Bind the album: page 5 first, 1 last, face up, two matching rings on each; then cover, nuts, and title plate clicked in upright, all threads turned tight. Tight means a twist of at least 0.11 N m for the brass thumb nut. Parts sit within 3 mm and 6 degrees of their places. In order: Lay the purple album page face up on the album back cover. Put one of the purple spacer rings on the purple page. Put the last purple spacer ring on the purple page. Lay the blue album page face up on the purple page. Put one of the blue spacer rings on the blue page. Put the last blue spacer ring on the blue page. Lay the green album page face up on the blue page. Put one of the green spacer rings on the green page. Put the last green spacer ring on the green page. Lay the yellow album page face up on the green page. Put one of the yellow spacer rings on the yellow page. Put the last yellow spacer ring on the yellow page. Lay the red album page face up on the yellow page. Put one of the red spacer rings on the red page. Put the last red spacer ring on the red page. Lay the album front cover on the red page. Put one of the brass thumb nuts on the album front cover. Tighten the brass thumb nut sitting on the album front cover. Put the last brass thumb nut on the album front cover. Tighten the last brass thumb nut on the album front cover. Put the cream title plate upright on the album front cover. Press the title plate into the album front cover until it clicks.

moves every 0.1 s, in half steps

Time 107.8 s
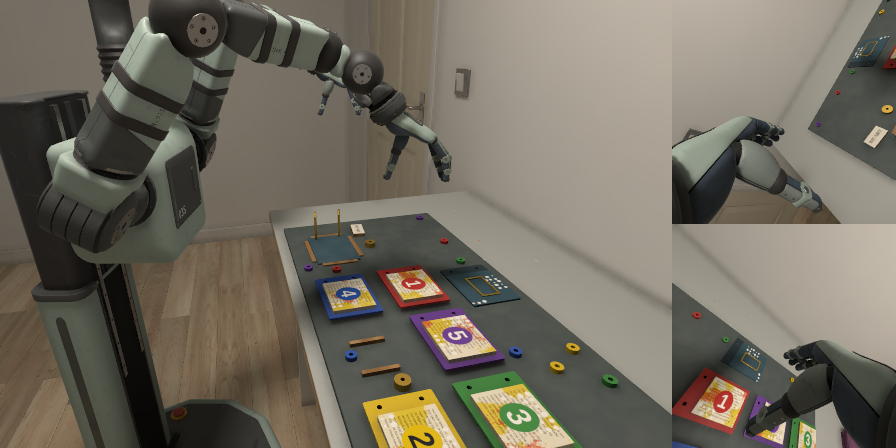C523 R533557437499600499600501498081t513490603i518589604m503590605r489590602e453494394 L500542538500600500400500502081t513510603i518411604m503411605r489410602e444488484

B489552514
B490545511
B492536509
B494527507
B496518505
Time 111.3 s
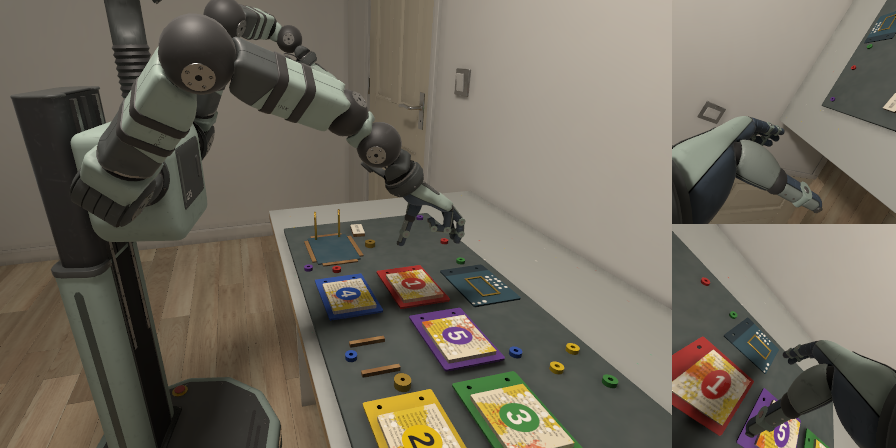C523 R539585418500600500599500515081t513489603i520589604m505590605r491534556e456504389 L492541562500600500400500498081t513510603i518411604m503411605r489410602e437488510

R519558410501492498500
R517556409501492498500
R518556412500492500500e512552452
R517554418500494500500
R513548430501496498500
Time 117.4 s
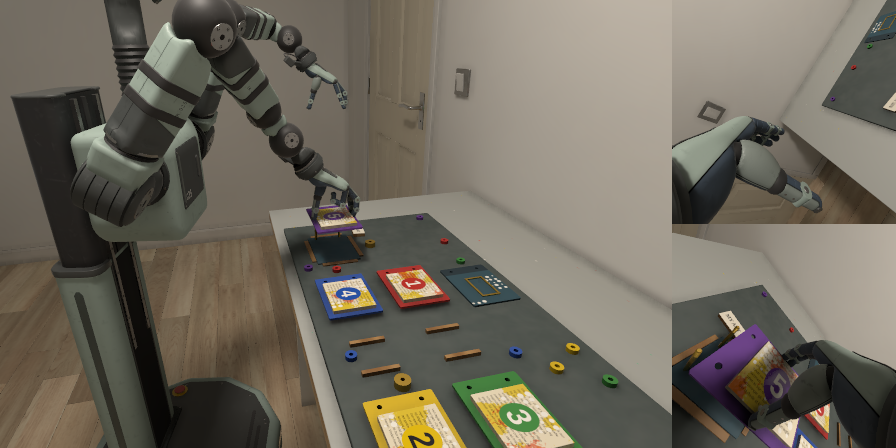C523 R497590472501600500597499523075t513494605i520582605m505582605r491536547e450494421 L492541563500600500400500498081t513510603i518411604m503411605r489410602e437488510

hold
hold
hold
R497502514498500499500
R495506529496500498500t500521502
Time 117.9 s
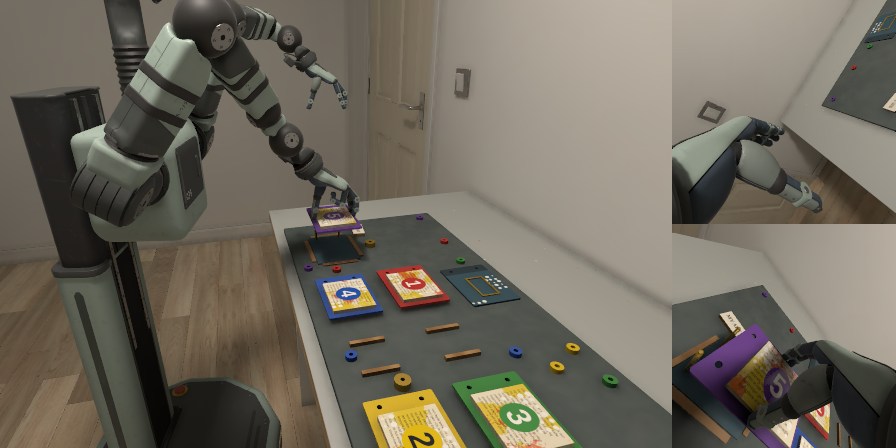C523 R496591474501600499597499523075t514494605i520582605m505582605r491536547e450494422 L492541562500600500400500498081t513510603i518411604m503411605r489410602e437488510

R494510533
R496510525498500499500
R496506511
hold
hold
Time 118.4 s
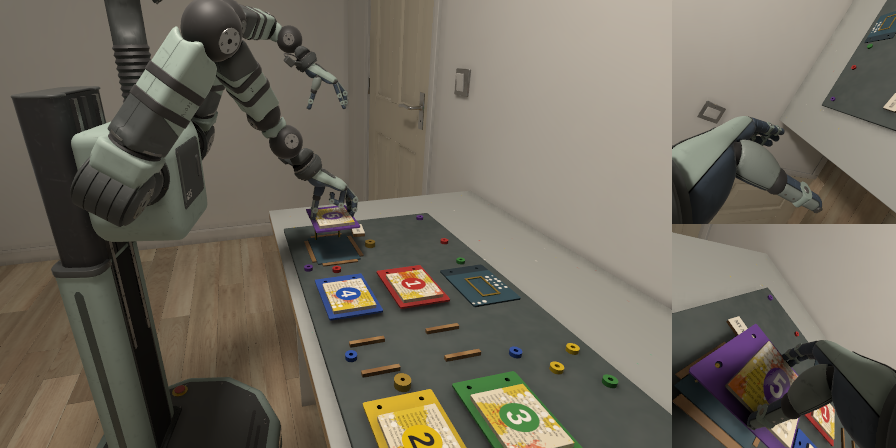C523 R496593478501600498597499523075t514494605i520582605m505582605r491536547e451496429 L492541563500600500400500498081t513510603i518411604m503411605r489410602e437488510

Rt499521502i500489501
R498498499
R500498500
R501500498
R499502497
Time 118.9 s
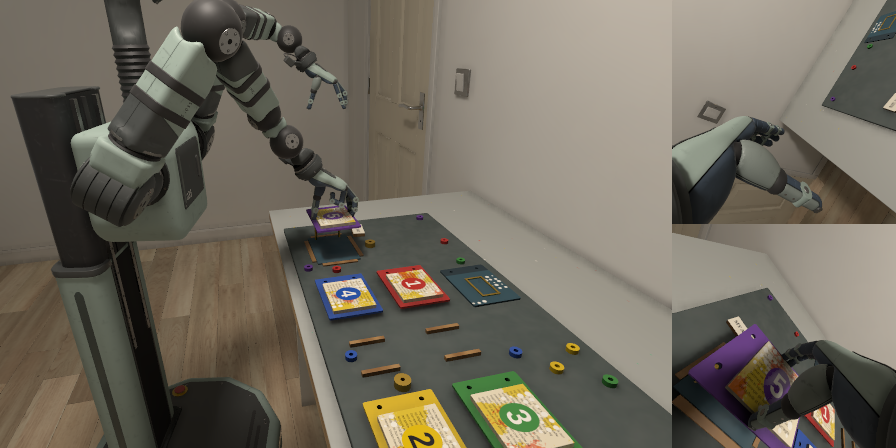C523 R496593478501600498597499523075t512494604i520582605m506582605r491536547e451496429 L492542563500600500400500498081t513510603i518411604m503411605r489410602e437488510

R499502497
R499504497
hold
R498504499
R496504498
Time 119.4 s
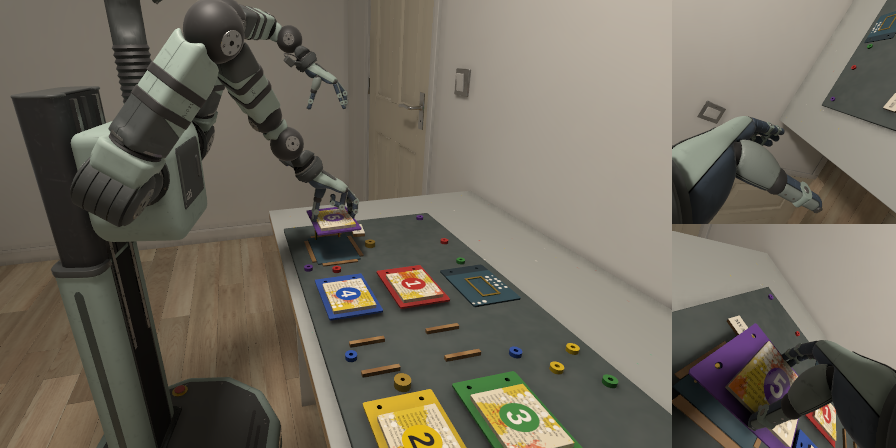C523 R496594478501600498597499523075t512494605i520582605m506582605r491536547e451496429 L492541563500600500400500498081t513510603i518411604m503411605r489410602e437488510

R496506498
R499506497
R499504497
hold
hold
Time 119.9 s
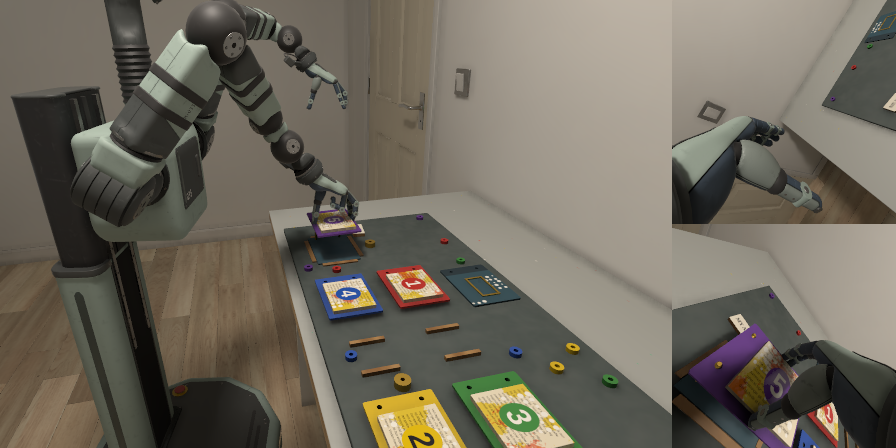C523 R496595478501600498597499523075t512494605i520582605m506582605r491536547e452497430 L492542563500600500400500498081t513510603i518411604m503411605r489410602e437488510

R496500498t501520502m499490500
R496502498498502499500
R496504498
R498504499
R498504499
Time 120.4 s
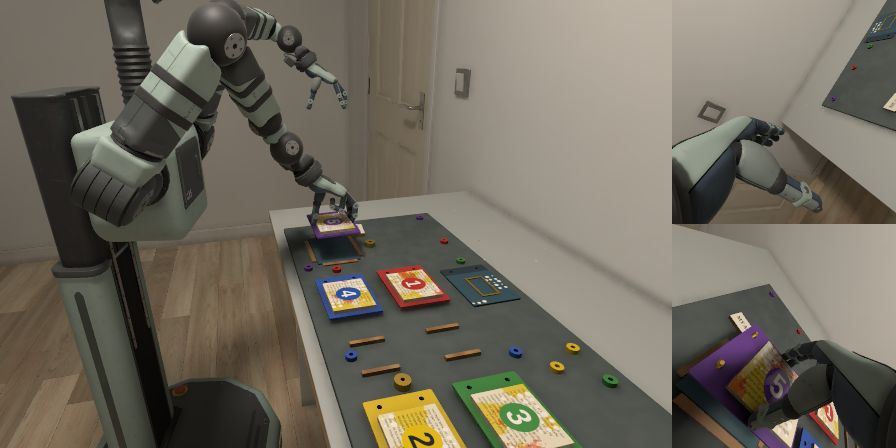C523 R496596478502600497598499522075t513494604i520582605m505582605r491536547e452498431 L492542563500600500400500498081t513510603i518411604m503411605r489410602e437488510

R497504496
R496504498
R496504498
R498506499
hold
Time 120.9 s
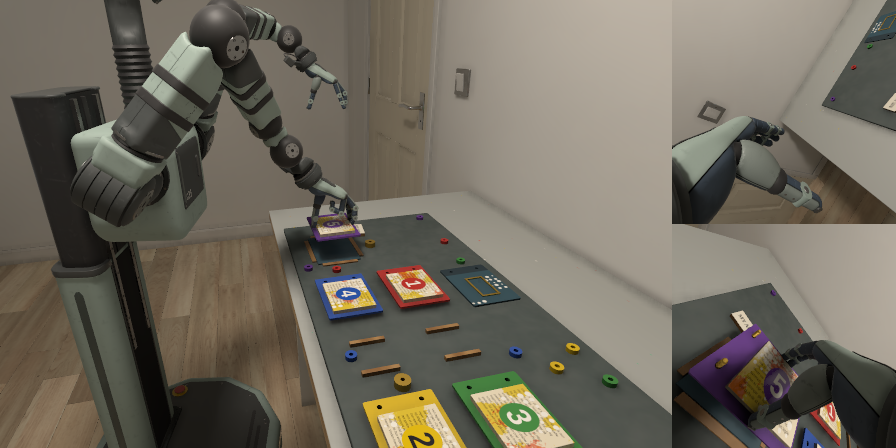C523 R496598478502600497598499522075t513494604i520582605m505582605r491536547e453498432 L492541563500600500400500498081t513510603i518411604m503411605r489410602e437488510

R498502499
hold
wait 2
R498506499
R498516499
R499526497
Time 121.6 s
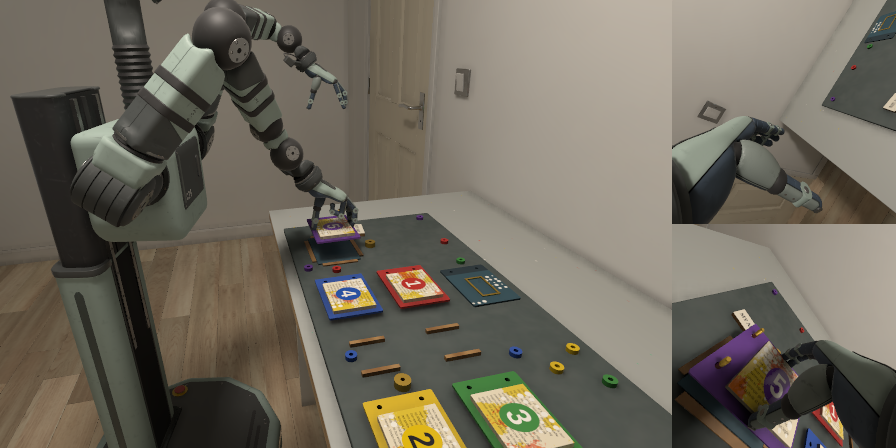C523 R496600478502600497597499522075t513494604i520582605m505582605r491536547e454499433 L492541563500600500400500498081t513510603i518411604m503411605r489410602e437488510

R499532497
R499538497
R498538499
R498534499
R496526498t500515502i499491501m500492500
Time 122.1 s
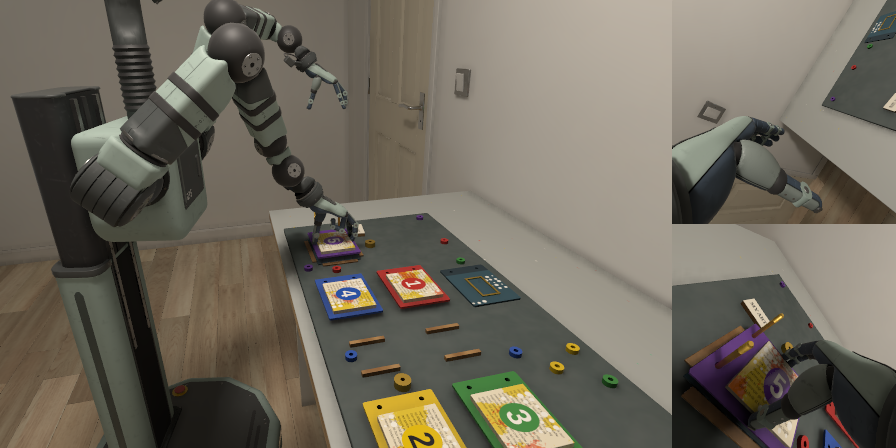C523 R496609478501600497597499522075t513494604i520582605m505582605r491536547e458505437 L492542563500600500400500498081t513510603i518411604m503411605r489410602e437488510

R498514499t500505501i500497500m500497500
R499506497t500499500i500501500m500501500
R499502497
Ri500501500m500501500
Rt500501500i500501500m500501500
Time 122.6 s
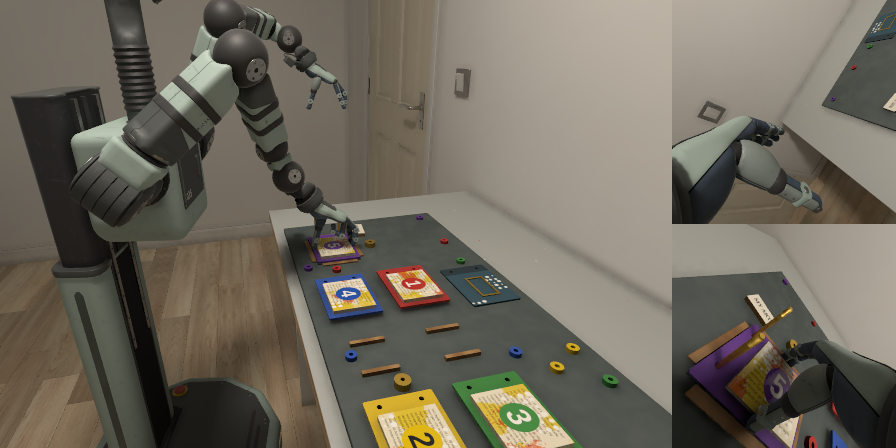C523 R496612478502600497597499522079t513492604i520583605m505583605r491536547e459507438 L492541563500600500400500498081t513510603i518411604m503411605r489410602e437488510

R498496499t500498499i500503500m500503500
R498490499t500497499i500505499m500506500r500499502
R499480497i500505499r500498505
R497472496t500499500r500498505
R496468498r500499505
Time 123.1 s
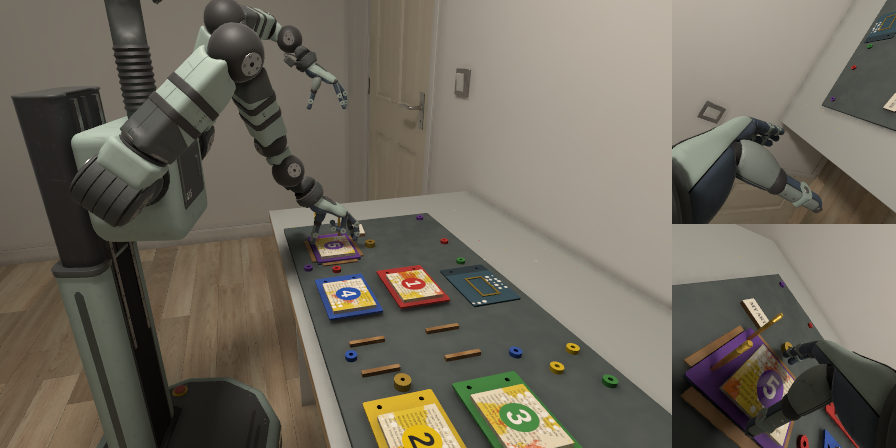C523 R496607478502600497598499522081t513489603i520590604m505589605r491534552e457504437 L492542563500600500400500498081t513510603i518411604m503411605r489410602e437488510

R496478498r500500504
hold
R498498499
hold
hold
Li499500500m500506500r500501500
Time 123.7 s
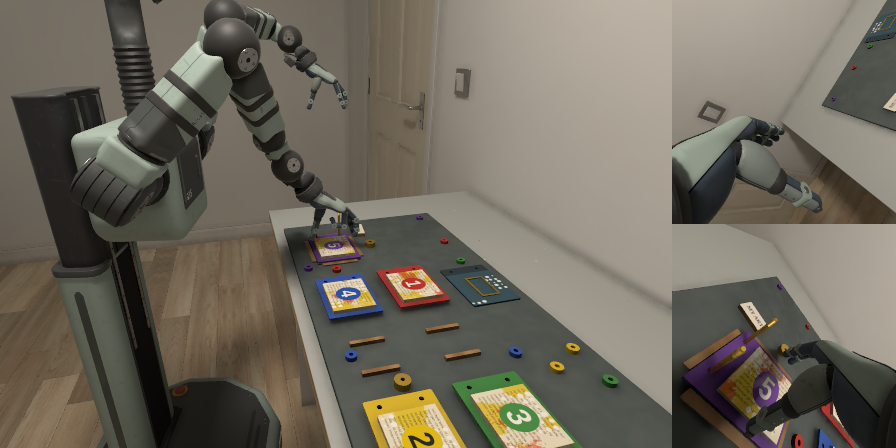C523 R496606478502600497598499522081t513489603i520590604m505589605r491534555e456503436 L492542563500600500400500498081t513510603i518411604m503411605r489410602e437488510

Li498500500m500528495r500517501
Li496500500m501547477r501544490
Li496500500m502543464r502553464
Lm503523467r502537457
Lm501507481r501513466
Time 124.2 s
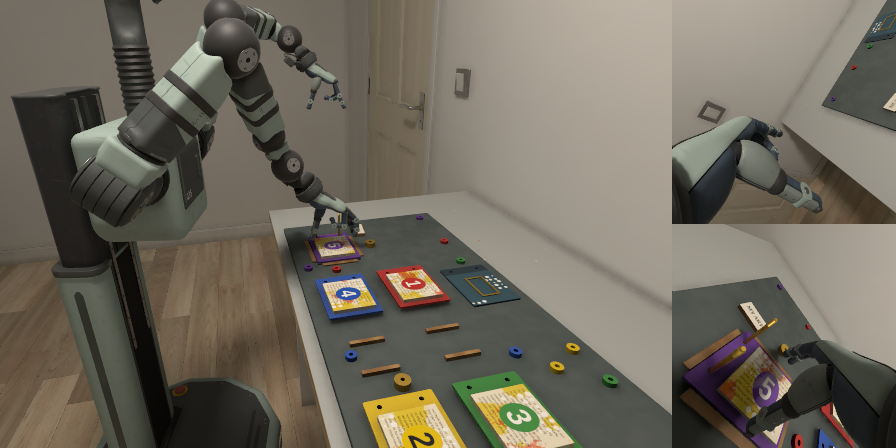C523 R496606478502600497597499522081t513489603i520590604m505589605r491534555e456503436 L492542563500600500400500498061t513510603i513412604m505462572r491466572e437488510

Lm500502493
Lm500501495r500499494
R500496496 L500500496t500499501i500502501
R505490478 L516510488t500495501i500505501e499500497
R510480457502500501500 L535524478t500492501i500508498e507504492
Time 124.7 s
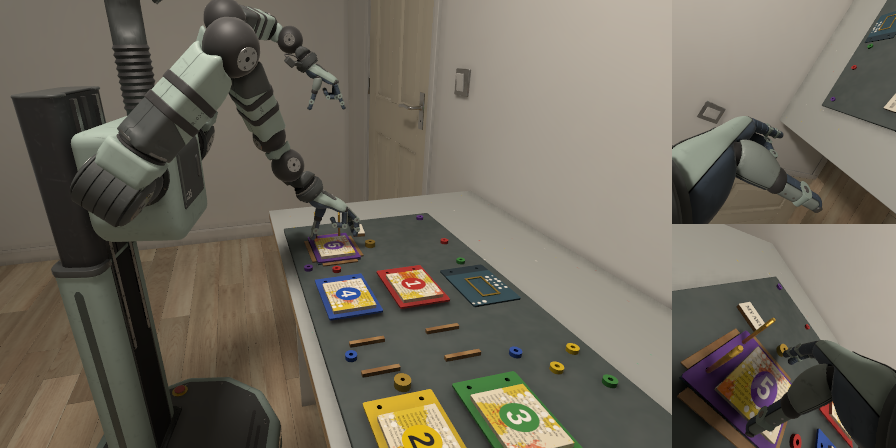C523 R496605477502600497597499522081t513489603i520590604m505589605r491534555e456502434 L493542562500600500400500498058t513509604i513415605m505464563r491466556e437488510

R517474434 L552544467t500490497i500510493
R523472419e502484412 L560562460500498500500t500490494i500510489
R527472408e499488402 L565572460t500493494i500509489
R527472405502502501500 L567574461i500509493e544532485
R526470407 L567574461i500509496e531520497
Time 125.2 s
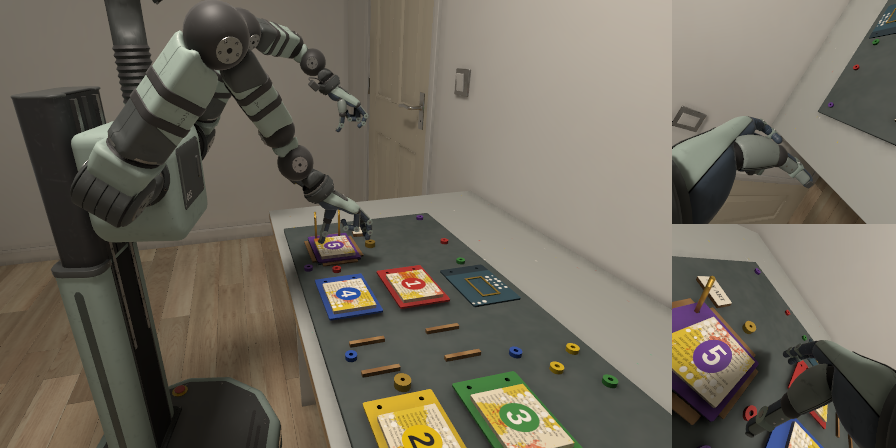C523 R503598457501600498598500522081t513489603i520590604m505589605r491534555e455498412 L510558553500600500400500497031t513491606i513432593m505464562r491466556e447494505

R526468407 L564574462501498498500t499504490i501508499e521514507
R524470406500502500500 L564574462t499500489e521512516
R526470407 L567574461t500495491e528516524
R528470406 L569574460t501492494e537524525
R527472408502500501500 L568576462500498500500t501490497e542534523
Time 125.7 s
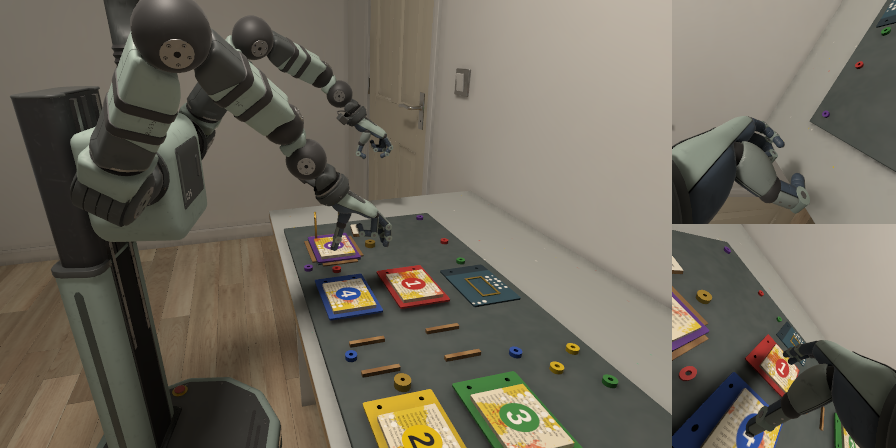C523 R510591432501600499598500521081t513489603i520590604m505589605r491534555e448498388 L528578543500600500400500496025t513489592i514440592m505464562r491466556e453498510

R524472413502502501500 L567574461t500496499i500503499e549546515
R522474421 L566574463t500493498i501509496m500500498r500500498
R517478439 L566574463t500500499i500499500m500499500r501500500
R512486457 L566574463501498498500t500498500r500500501
R505492478 L564572466i499495502m500500501r500500501
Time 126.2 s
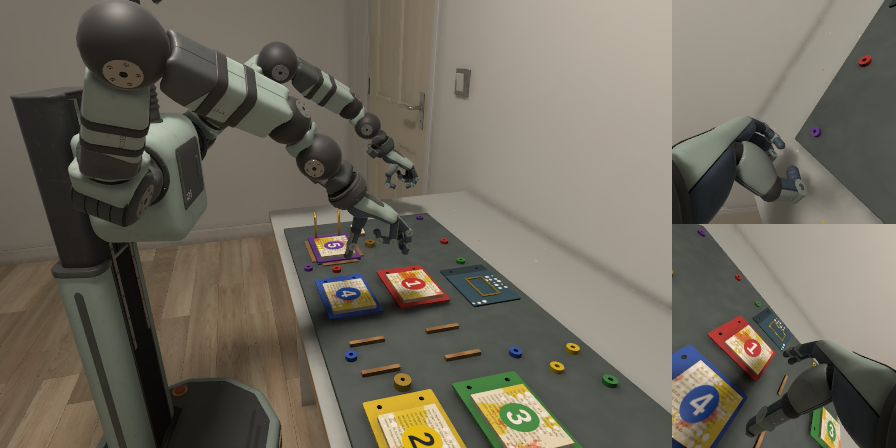C523 R515585414500600500598500520081t513489603i520590604m505589605r491534555e441501374 L546598533500600500400500495018t513483590i514442591m505463562r492466555e466513511

R500496491 L557566470
L543552476
L529538484
R496498503 L514520492
hold
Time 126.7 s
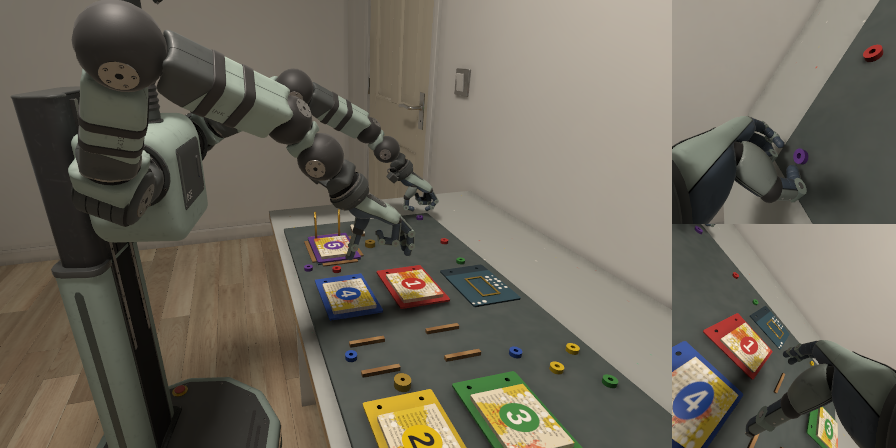C523 R516585413500600500598500520081t513489603i520590604m505589605r491534555e440501374 L557610527500600500400500495017t513481590i514440591m505463562r492466556e473526512

hold
hold
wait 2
R498498504 L496496503
hold
hold
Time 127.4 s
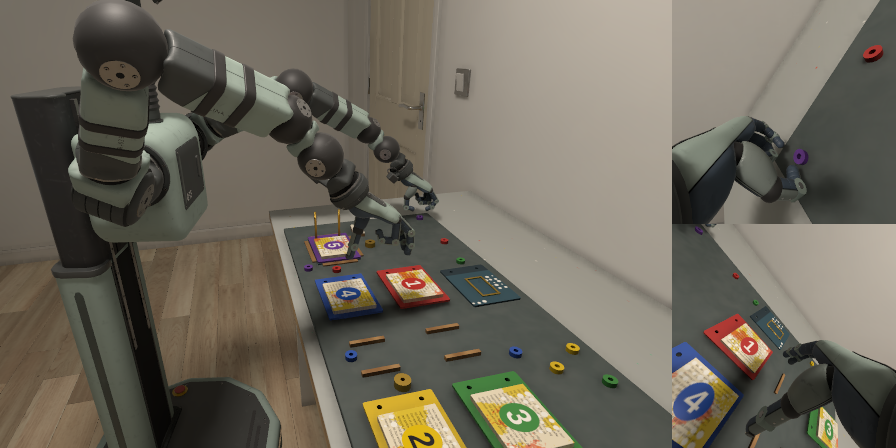C523 R516585413500600500598500520081t513489603i520590604m505589605r491534555e440501374 L556610527500600501400500495017t513481590i514440591m505463562r492466556e473526512

hold
L499510497
L501520494
L501524494
L500520496t501498500i500502500
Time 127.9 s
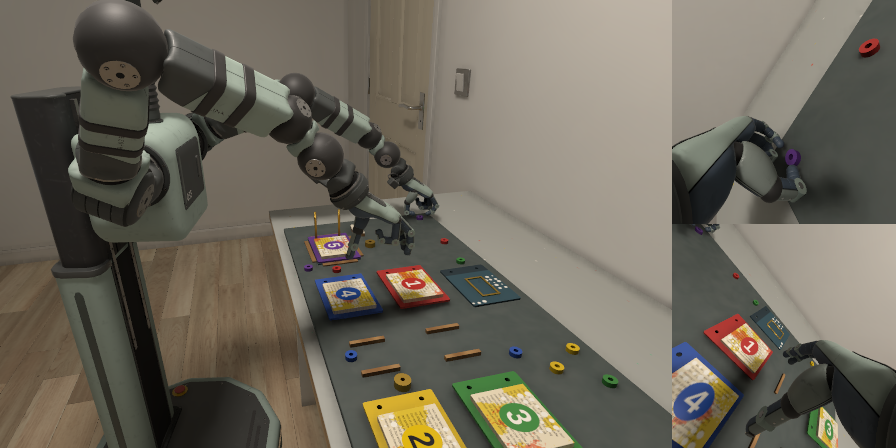C523 R516585413500600500598500520081t513489603i520590604m505589605r491534555e440501374 L557614526500600501400500495017t513481590i514440591m505463562r492466556e474528512

L498514499498500499500t501495500i500505500
L497508501i501505500
Li501505500
Lt500498500i500505500
Li500505500
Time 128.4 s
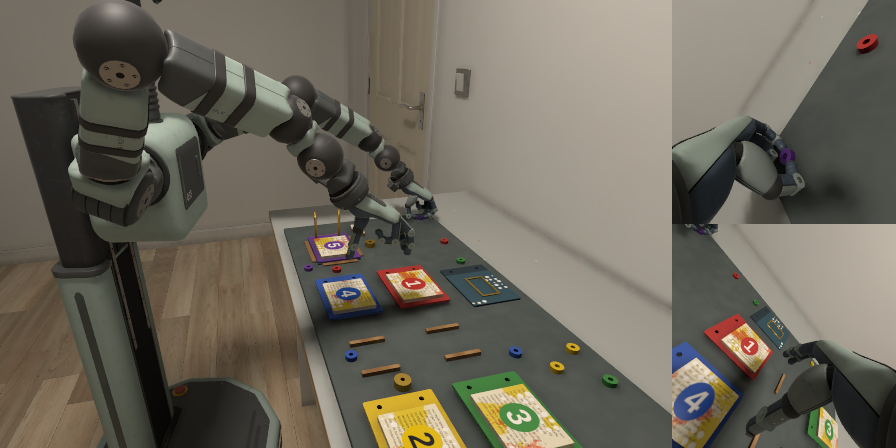C523 R516585413500600500598500520081t513489603i520590604m505589605r491534555e440501374 L557616526500600500400500495008t514476591i515447592m505464562r492466556e475529512

Lt500498500i500505500
Lt500501499i500501499
Lt501498498i501502498m500500499r500500498
Lt501495497i501504497m500500497
Li501505498r500500497
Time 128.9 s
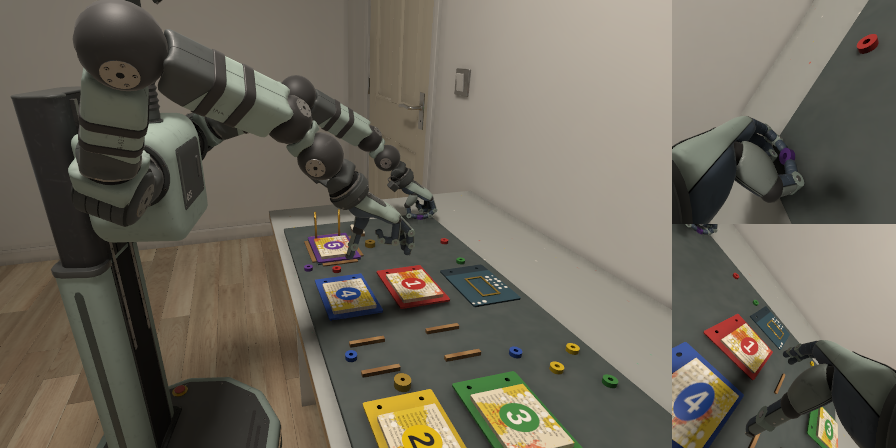C523 R516585413500600500598500520081t513489603i520590604m505589605r491534555e440501374 L557616526500600500400500495007t515475590i515449591m505463560r492466554e475529512

L496498500t501494499i501506498m500500497
L490488497m500500497r500500498
L481476492r500500498
L466464484m500500497r500500498
L448458474e470442479
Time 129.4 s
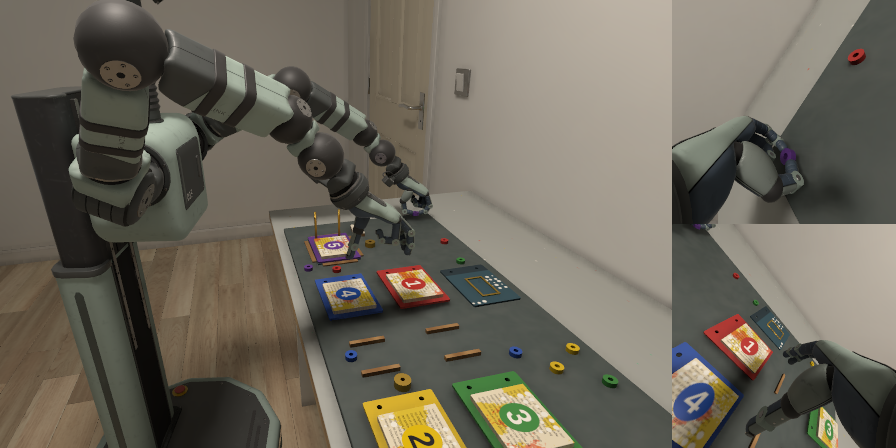C523 R516585413500600500598500520081t513489603i520590604m505589605r491534555e440501374 L552611524500600500400500495006t515475591i516449591m505463556r492466551e472524509

L430458466t500494497m500500498r500500498e459426487
L417462460m500500498r500500498e452422497
L411466458e447426505
L411470458i501506497m500499498r500499498e444432511
R499498502 L410470456e444440511
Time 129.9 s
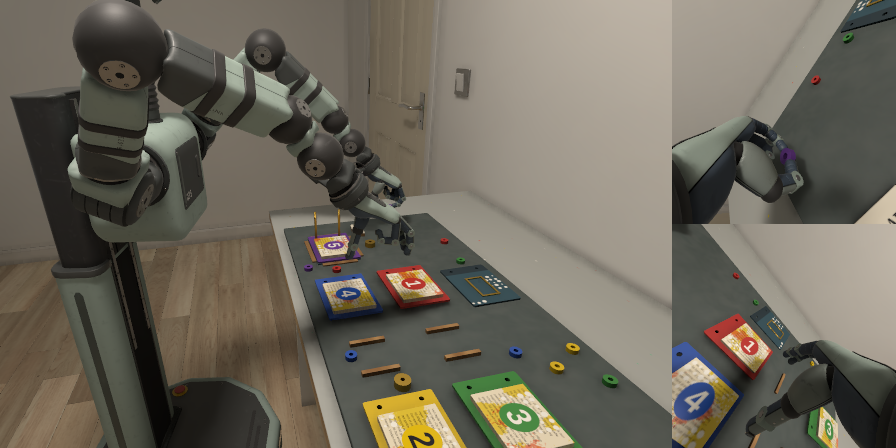C523 R516585413500600500598500520081t513489603i520590604m505589605r491534555e440501374 L531602513501600500400501494006t514475590i516449591m505463553r492465548e459504508

L410470456e443446501
L409470458e441450500
L411470458501500503500r500499499e442456498
L416472461e442462498
L424476463e451470503
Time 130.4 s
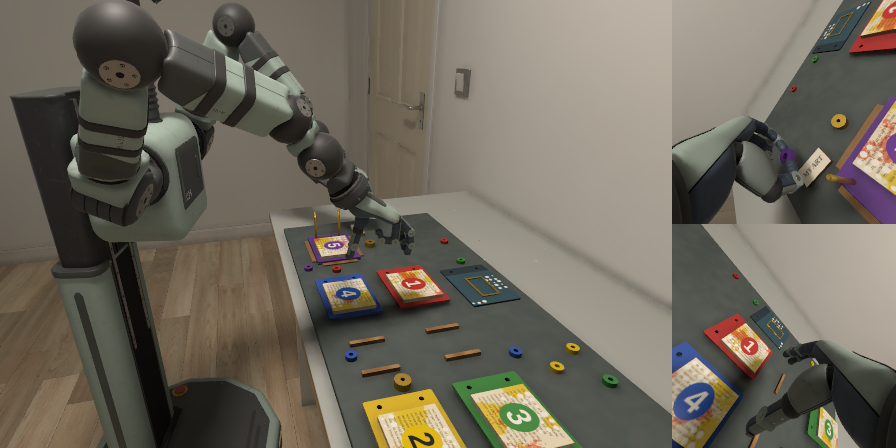C523 R516585413500600500598500520081t513489603i520590604m505589605r491534555e440501374 L508595502500600500400500494007t514475590i516449591m505462553r492464547e443491508

L438486471500500500500e462480502
L456492481e477488505
L475498491e491496504
Le500498504
hold
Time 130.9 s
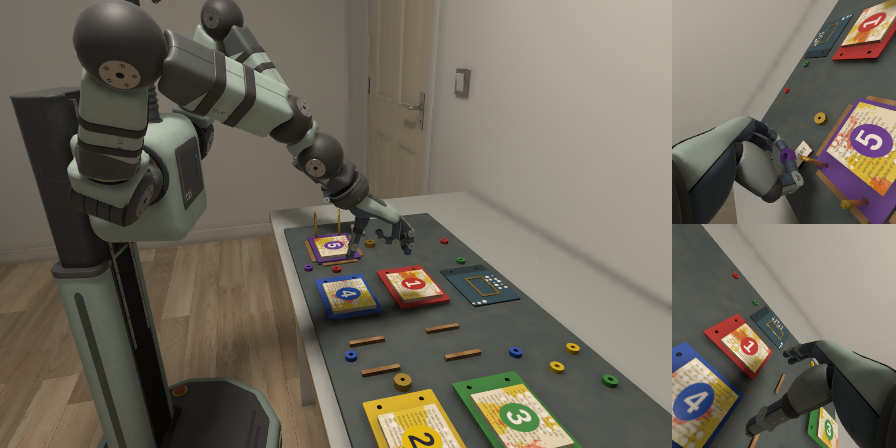C523 R516585413500600500598500520081t513489603i520590604m505589605r491534555e440501374 L501593498500600500400500494007t514475590i516449591m505462553r492464547e436488509

hold
L496508495e511504501
L492514489e518508501
L494514490e518508505
L497508496e515506510
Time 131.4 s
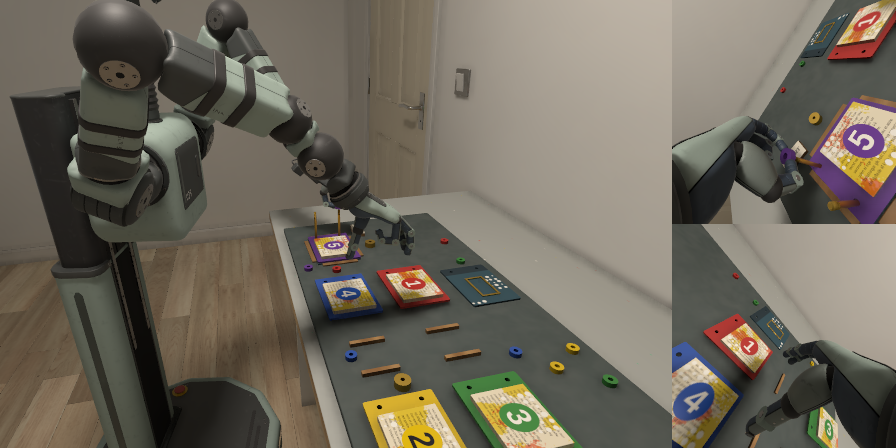C523 R516585413500600500598500520081t513489603i520590604m505589605r491534555e440501374 L500596496500600500400500494007t514475590i516449591m505462553r492464547e439489509

L499506502
L499504502
hold
L497502501
L496502503
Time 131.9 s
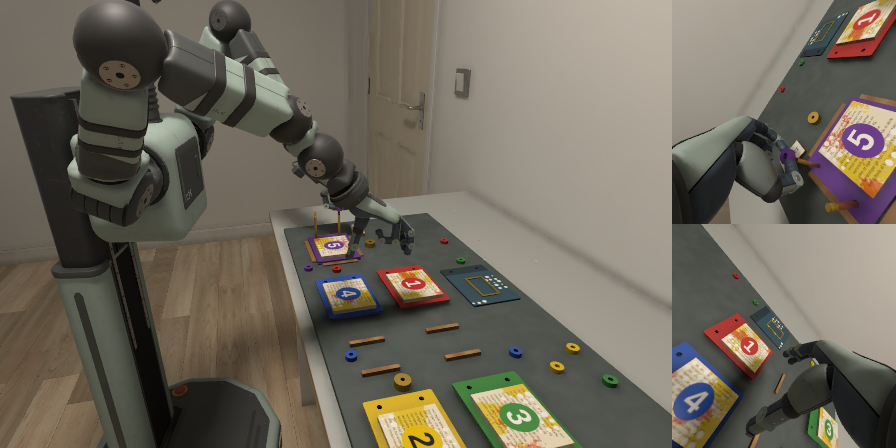C523 R516585413500600500598500520081t513489603i520590604m505589605r491534555e440501374 L500597496500600500400500494007t514475590i516449591m505462553r492464547e440490510

L496502503
L497502501
L497502501
hold
L499500502
hold
Lt502494497
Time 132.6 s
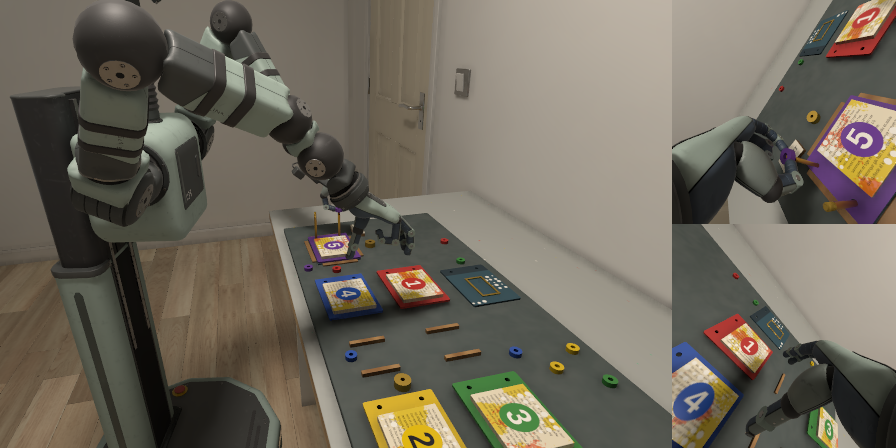C523 R516585413500600500598500520081t513489603i520590604m505589605r491534555e440501374 L500597496500600500400500494007t514475590i516449591m505462553r492464547e441490510

L497500501
L497510501
L497524501
L499536502
L499542502
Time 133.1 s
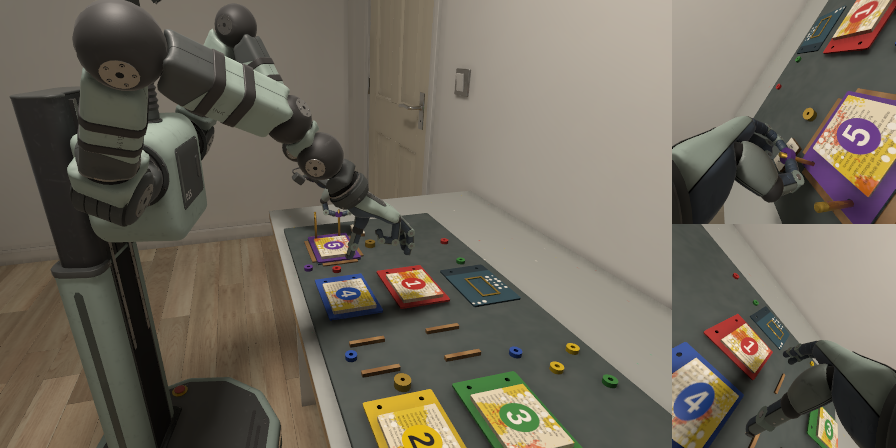C523 R516585413500600500598500520081t513489603i520590604m505589605r491534555e440501374 L500602496500600500400500494007t516475590i516449591m505462553r492464547e444492508

L497542501
L497540501
L497534501
L497526501t500496499i500505498
L499514502t500499499i500502499
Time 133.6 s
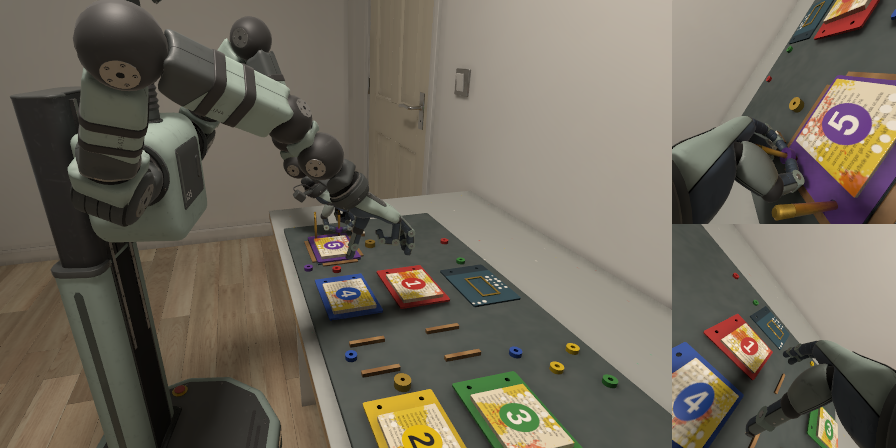C523 R516585413500600500598500520081t513489603i520590604m505589605r491534555e440501374 L500612496500600500400500494007t516475590i515449591m505462553r492464547e452499505

L499506502t500501500i500499500
L497502501
Lt500501500i500499500
Lt500502500
Lt500504500i500497500
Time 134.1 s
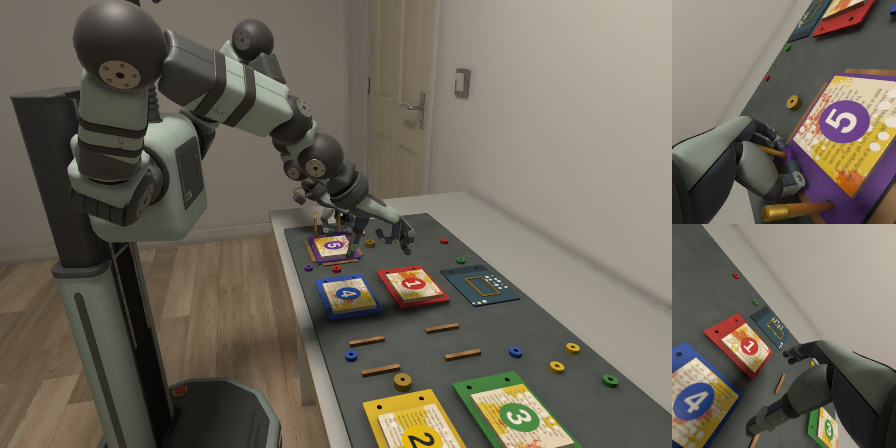C523 R516585413500600500598500520081t513489603i520590604m505589605r491534555e440501374 L500613496500600500400500494009t515477590i515447592m505462553r492464547e453499505

Lt499506500i499494499m500501502r500501502
Lt499503500i499495500m500500505r500502505
Lt499500500m500502507r500502505
R499498493 L499492502m500500508r500501505
R498494474 L500478504m500499507r500500504
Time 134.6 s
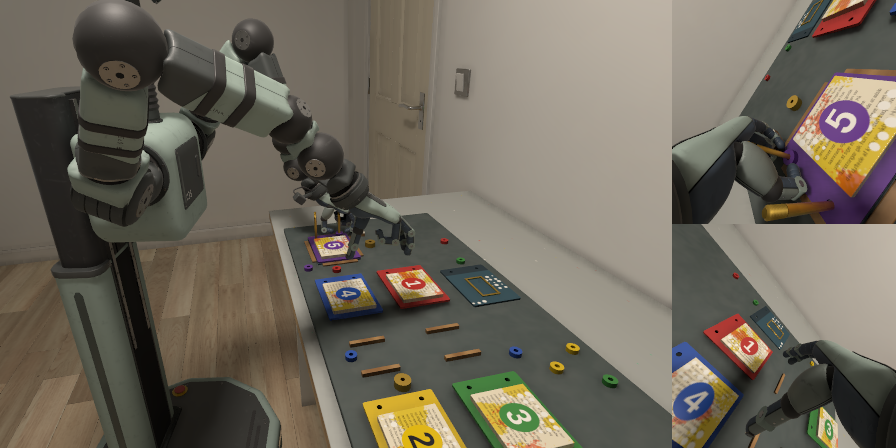C523 R516585413500600500598500520081t513489603i520590604m505589605r491534555e440501374 L500612496500600500400500494015t515480590i514442592m505464560r492466552e453499505

R498492453 L498464517500502500500m500499504r500500503
R499494436 L494454540500504500500m500500501r500500502
R499498427 L491444538500508500500t500502500i500498500
R501500428 L485426506500512500500m500500499
R500502436 L479428463500516500500m500500499
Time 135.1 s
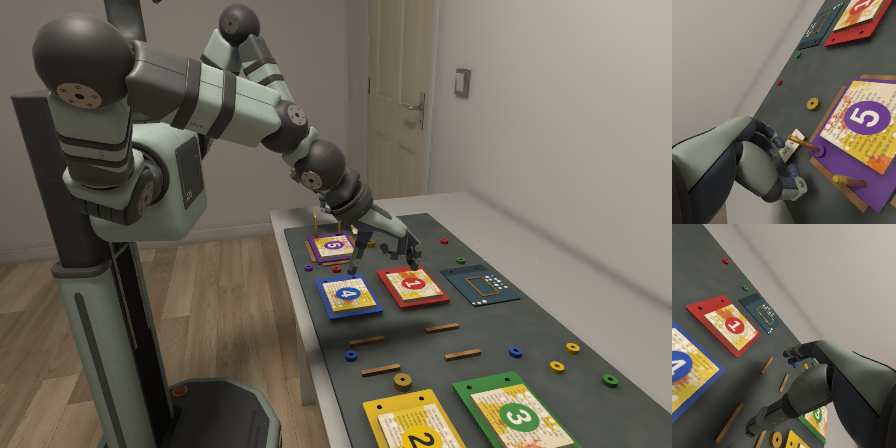C523 R516585397500600500598500520081t513489603i520590604m505589605r491534555e434505365 L499599501500600500400500500017t514481590i514440592m505463563r492466555e442490515

R499502447 L471456427500518500500
R499502463 L465494410500518500500e488498459
L465524406500518500500e523516469
L466538408500518500500e549528481
L466540411498518499500e553536474
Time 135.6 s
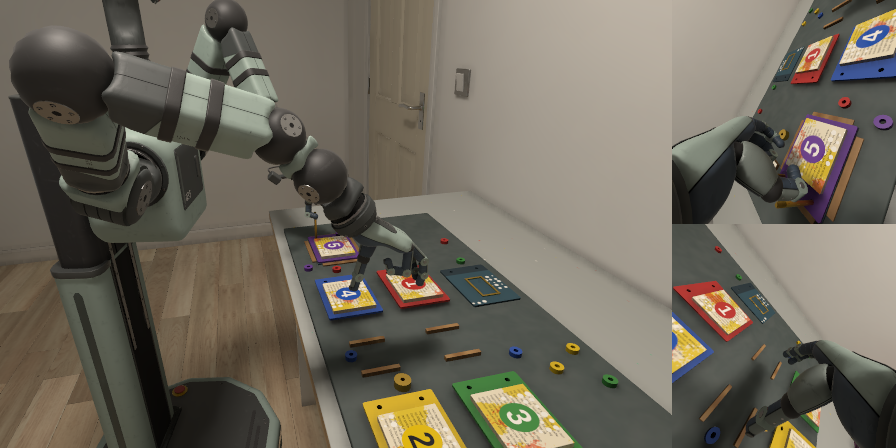C523 R516585388500600500598500520081t513489603i520590604m505589605r491534555e432508362 L491598479500600501401500516018t514482590i514440592m505463562r492466555e440490508

L466538411498518499500e550538463
L466540416500518500500e547544460
L471538427500514500500e549546468
R497498501 L479532447e545544476
L486522467497504501500e531534485
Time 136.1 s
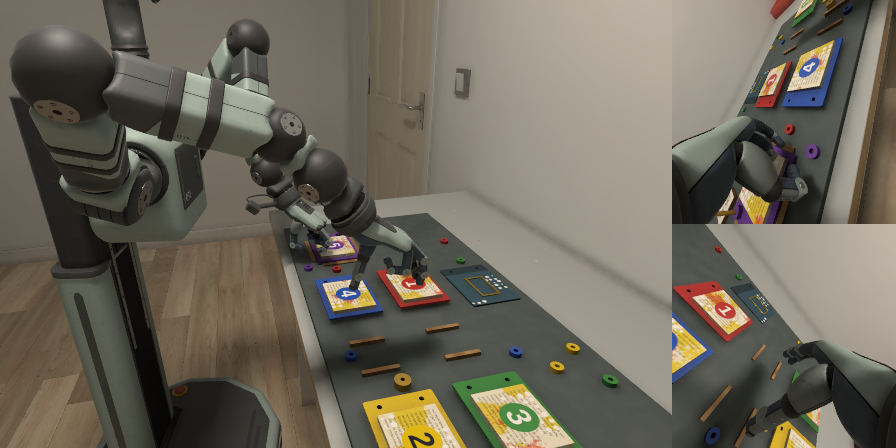C523 R516585388500600500598500520081t513489603i520590604m505589605r491534555e431507362 L484608459500600501404500528018t514482590i514440592m505463562r492466555e452501500

L493512487e515518492
Le505506498
hold
hold
hold
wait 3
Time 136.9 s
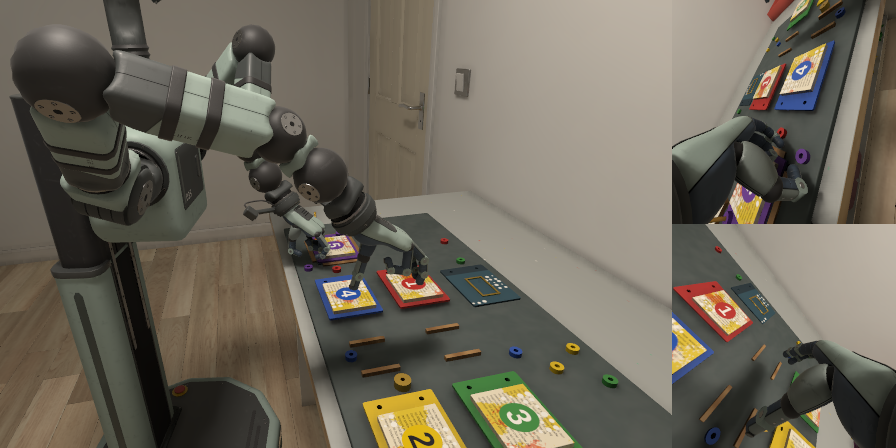C523 R516585388500600500598500520081t513489603i520590604m505589605r491534555e431507362 L483610457500600500404500529018t514482590i514440592m505463562r492466555e454503499

L499510497e518518501
L499524493e533534498
L499528493e534540496
L499526497t500498500i500502500e525534495
L498516499t500495500i500505500e515522497
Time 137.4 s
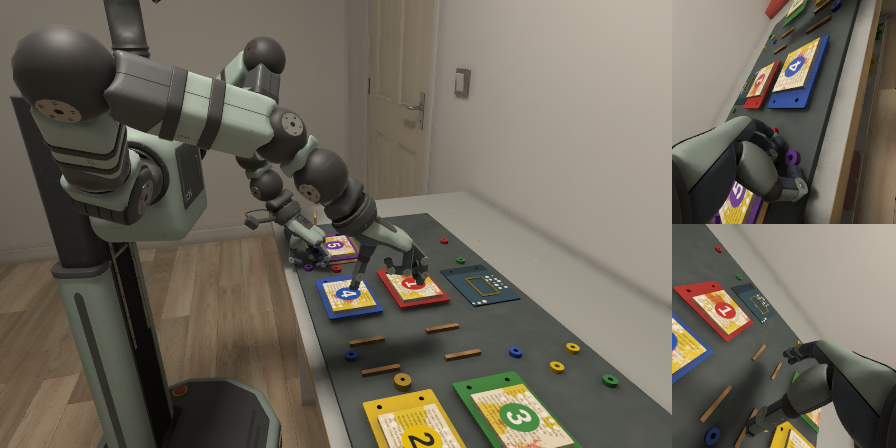C523 R516585388500600500598500520081t513489603i520590604m505589605r491534555e431507362 L483615456499600500404499529017t514482590i514440592m505463562r492466555e460509498

L497508501i500505500e507512495
Li501505500e502506496
Lt500498500i501505500
Lt500498500i501505500
Lt500498500i500505500
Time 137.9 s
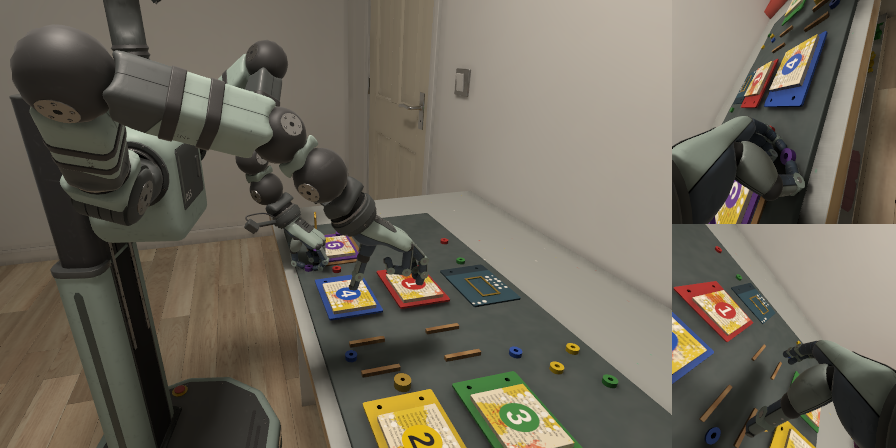C523 R516585388500600500598500520081t513489603i520590604m505589605r491534555e431507362 L483616456500600500404500529008t514477590i515448592m505463562r492466555e461510498

Lt500501500i500501499
Lt500498499i500503498m500500499r500500499
Lt501495498i501505497m500500497r500500497
Lt501494497
L498496504t501494498i501506498m500500497
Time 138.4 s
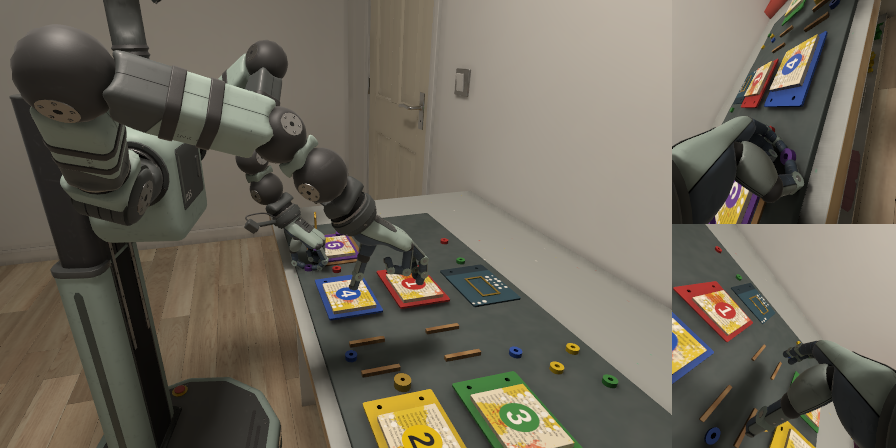C523 R516585388500600500598500520081t513489603i520590604m505589605r491534555e431507362 L483616456500600500404500529007t515476590i515449591m505463560r492466553e461510498

L499486511m500500497r500500498
L501474519501496498500t500494498i501507497r500500498
L501460535501484498500m500500497r500500498
L501450553500472500500
L503444570500458500500m500500498r500500498
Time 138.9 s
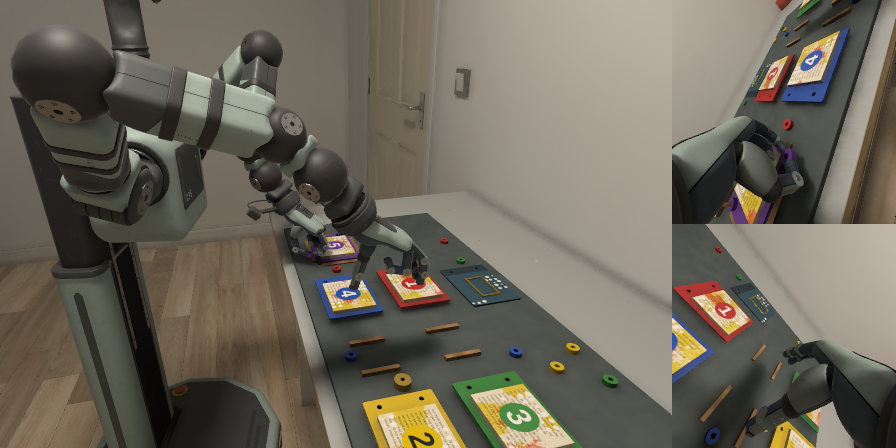C523 R516585388500600500598500520081t513489603i520590604m505589605r491534555e431507362 L484609462500600500402500519006t514475590i515449592m505463556r492466550e457504503

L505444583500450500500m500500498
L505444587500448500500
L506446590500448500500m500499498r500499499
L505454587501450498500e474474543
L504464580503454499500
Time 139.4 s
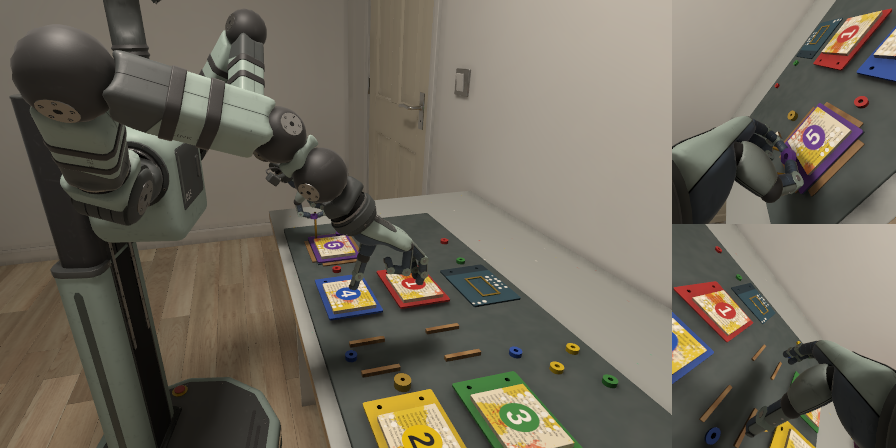C523 R516585388500600500598500520081t513489603i520590604m505589605r491534555e431507362 L485595484500600499403500474007t514475590i515449592m505462553r492466548e448494514

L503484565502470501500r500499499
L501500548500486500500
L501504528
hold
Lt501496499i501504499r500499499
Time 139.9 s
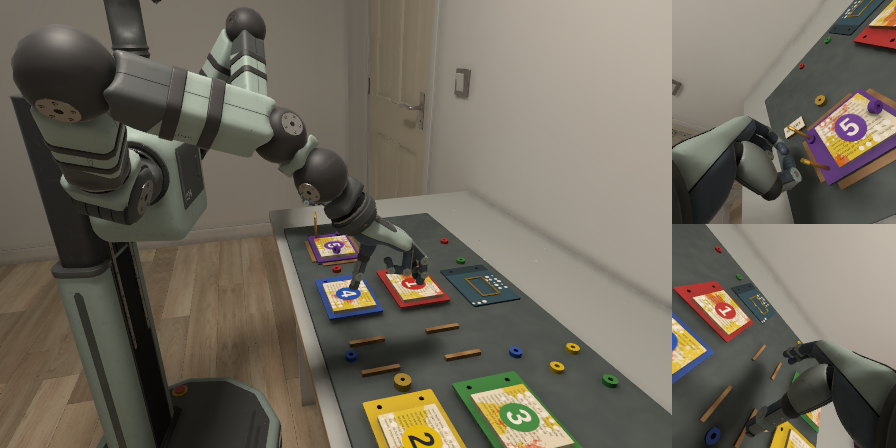C523 R516585388500600500598500520081t513489603i520590604m505589605r491534555e431507362 L486593495500600500408500460000t515470588i516455589m505462553r492465547e447493520

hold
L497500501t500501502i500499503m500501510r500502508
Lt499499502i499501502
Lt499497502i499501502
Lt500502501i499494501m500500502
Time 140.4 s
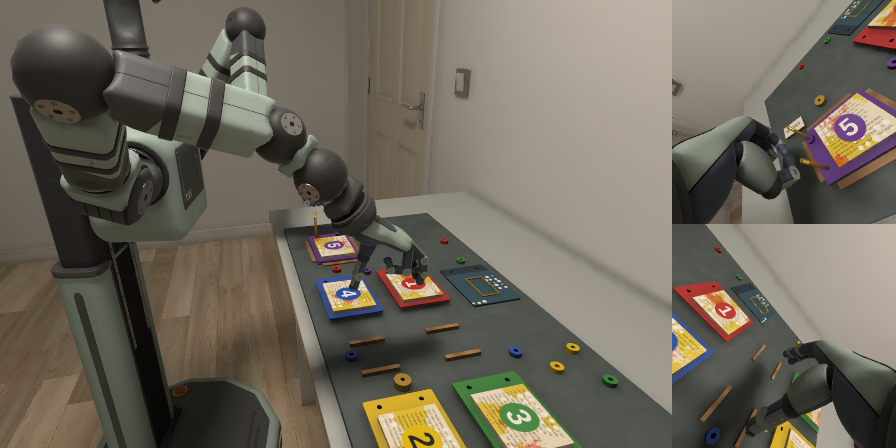C523 R516585388500600500598500520081t513489603i520590604m505589605r491534555e431507362 L486593495500600500408500461000t514468590i516457591m506463562r492466555e447493520

Lt500507500i499490500r500500501
Lt500510500i499487500
Lt499511500i498488500
Li499492500
hold
